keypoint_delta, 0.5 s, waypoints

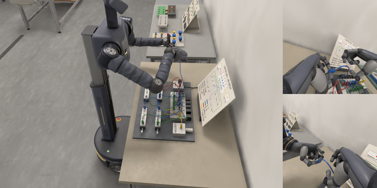R 251 1012 1533, 5 90 43, 90 -23 37, 16, tips 17 24 106, 17 67 108, 7 43 74, -10 40 66, -21 39 60. L 254 1048 1581, -7 33 -94, -100 -2 7, 2, tips 18 -34 107, 20 -57 108, 7 -45 63, -10 -43 56, -22 -42 51. Base. Camera 1250, -3 66 75, 100 4 0

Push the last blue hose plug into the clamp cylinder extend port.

R501495519506494512498494508t500503500i500499500m500500500r500500501l500499500 L500499500505500499496500500t500492495i500509494m500500500r500502501l501501501 B500500500
